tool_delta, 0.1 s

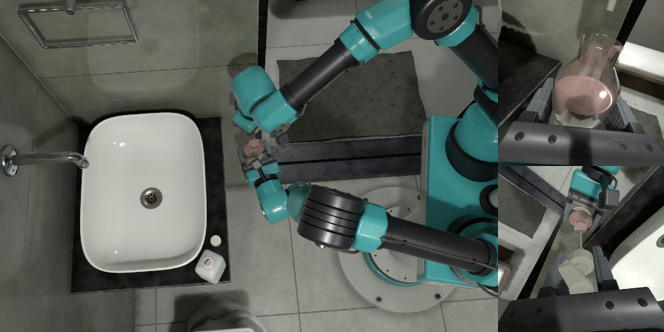R 4 1093 489, 0 100 0, -63 0 -78, 33. L 3 1282 496, -34 13 93, 94 -1 34, 66. Camera 2077, -1 94 33, 100 1 0

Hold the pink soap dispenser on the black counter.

R500500511500500493496 L500500500500500500495
